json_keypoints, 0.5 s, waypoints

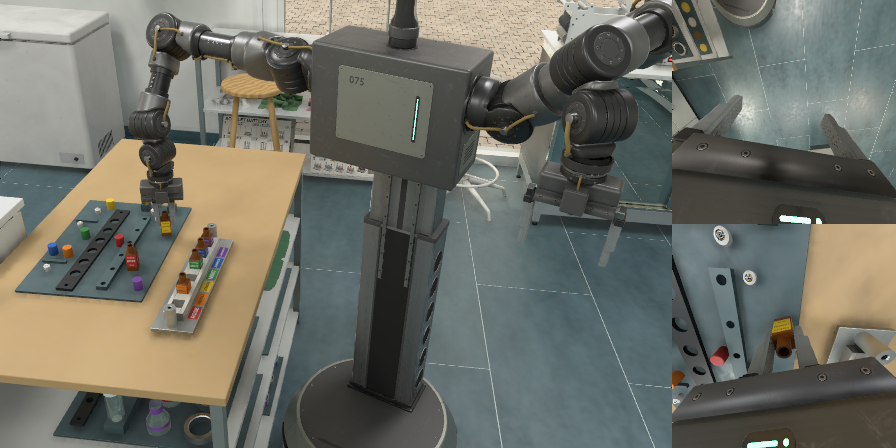R 179 -606 61, 0 0 -100, -63 77 0, 27. L 436 436 481, 0 0 -100, 0 100 0, 110. Base. Camera 1307 474 990, -77 -37 -52, -46 89 4
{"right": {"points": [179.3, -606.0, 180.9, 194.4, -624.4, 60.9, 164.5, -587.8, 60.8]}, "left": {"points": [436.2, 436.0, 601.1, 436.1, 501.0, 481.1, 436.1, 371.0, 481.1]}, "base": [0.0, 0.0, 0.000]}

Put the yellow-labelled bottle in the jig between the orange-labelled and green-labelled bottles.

{"right": {"points": [227.6, -541.2, 234.8, 237.8, -556.7, 114.7, 216.7, -524.9, 114.9]}, "left": {"points": [435.7, 436.6, 601.1, 435.7, 501.4, 481.0, 435.7, 371.4, 481.2]}}
